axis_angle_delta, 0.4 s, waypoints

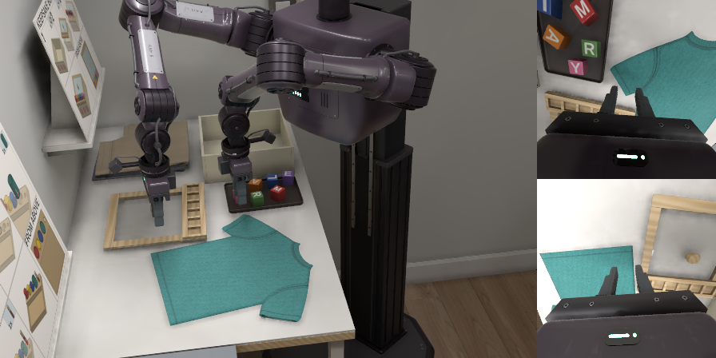R 485 -178 118, 7 -3 -100, -46 -89 0, 31. L 268 -129 92, 0 0 -100, 47 88 0, 31. Base. Camera 1280 1072 1096, -58 -63 -52, -71 70 -5

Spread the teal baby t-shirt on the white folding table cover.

right position: 0.2 0.2 -10.2; rotation: 0.50 0.87 0.00 4.2
left position: -0.6 -1.0 -7.6; rotation: -0.70 -0.72 0.06 0.2
base: 0.0 0.0 0.0
